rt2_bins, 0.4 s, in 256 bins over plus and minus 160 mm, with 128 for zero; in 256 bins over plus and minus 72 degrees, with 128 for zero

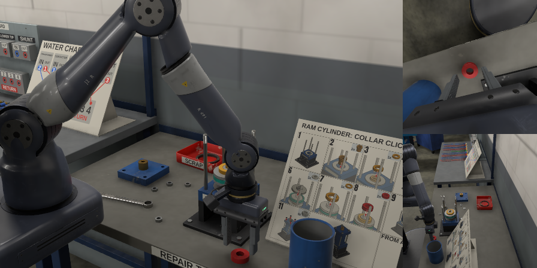R 282 -388 40, 0 0 -100, 0 100 0, 56. Base. Camera -528 -850 665, 77 53 -36, 57 -82 -2

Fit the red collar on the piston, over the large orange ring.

0 128 128 110 128 128 128 126 128 128 128
